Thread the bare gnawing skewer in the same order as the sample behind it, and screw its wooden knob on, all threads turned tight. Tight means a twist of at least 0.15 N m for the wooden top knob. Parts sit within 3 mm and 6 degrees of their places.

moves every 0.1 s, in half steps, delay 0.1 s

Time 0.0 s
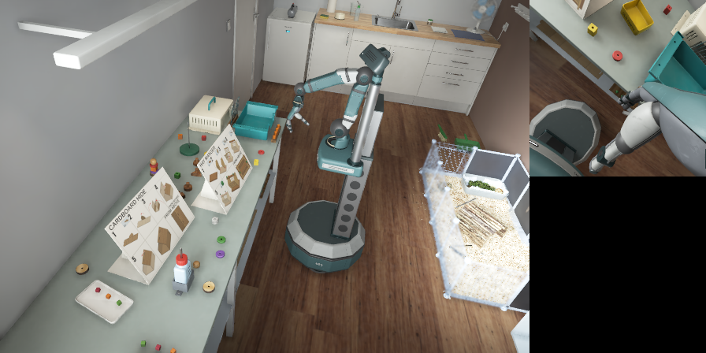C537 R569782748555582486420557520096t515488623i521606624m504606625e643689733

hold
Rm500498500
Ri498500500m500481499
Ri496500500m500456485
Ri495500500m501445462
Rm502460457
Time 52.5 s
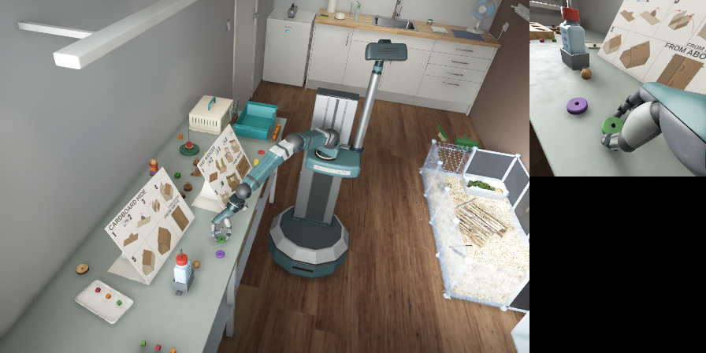C537 R471822552510586450402500480020t515522624i515571626m507544572e551748646

Rt501514497i501486497m500500497
Rm500500497
Rm500500497
R500498500m500500497
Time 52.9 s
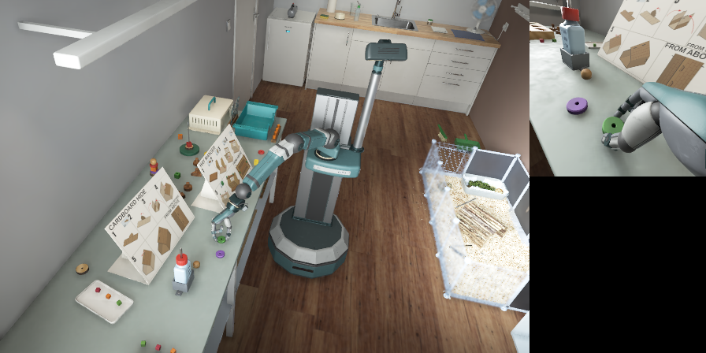C537 R471822552510586450402500480019t515522624i515570626m507544568e551748646

R500484500
R500466503m500500497
R500446517500502500500
R498430533500504500500
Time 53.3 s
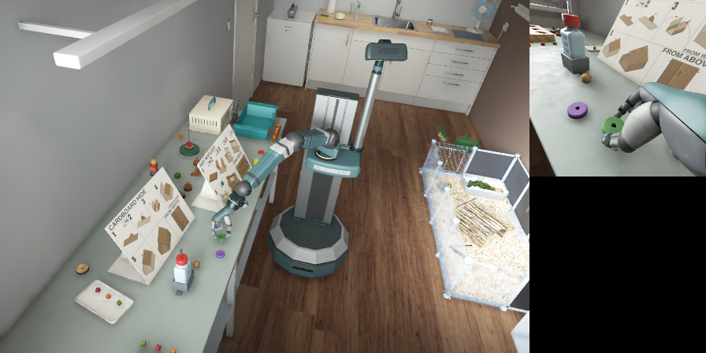C537 R471815553510586449402500480019t515522624i514570626m507544565e552742648

R497416548500506500500m500501498
R497412558501506498500
R494412565501506498500
R493414570500508500500
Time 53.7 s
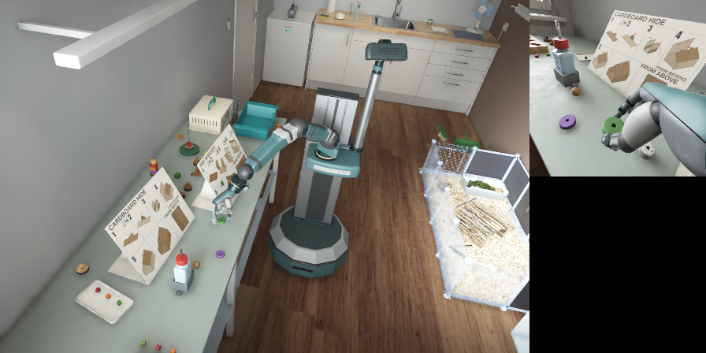C537 R470797565508586449401500485020t515522624i514570626m507545563e555725656

R494416572500508500500
R493420574501508498500
R490422577501510498500
R488424581501510498500
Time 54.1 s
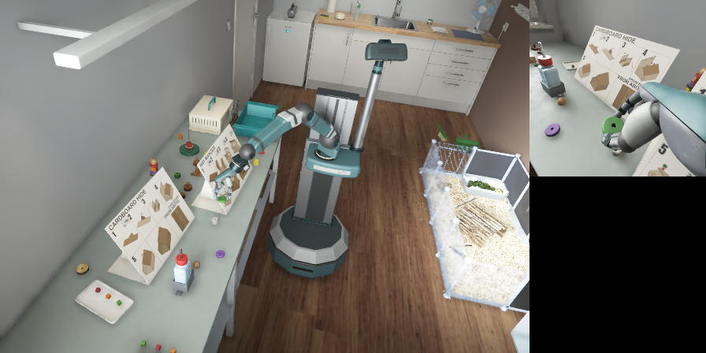C537 R468779581504585448400500492020t515522624i514570626m507545563e561711667

R485426581500510500500
R484430583500512500500
R482432586501512498500
R482436589501512498500
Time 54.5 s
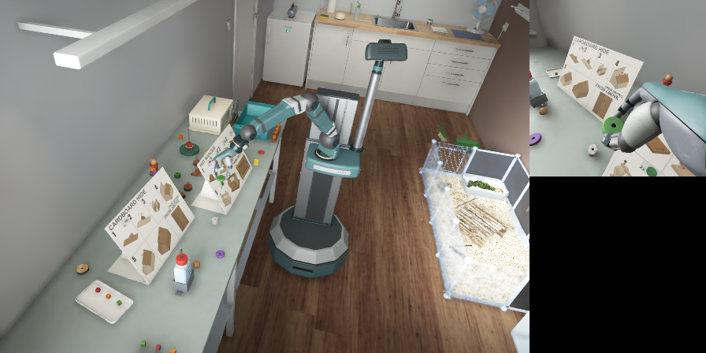C537 R465763600499585448400500501020t515522624i514570626m507545563e566703678

R478442591500514500500
R476448594500514500500
R472454599501516498500t500514497i503486496
R470460602501516498500
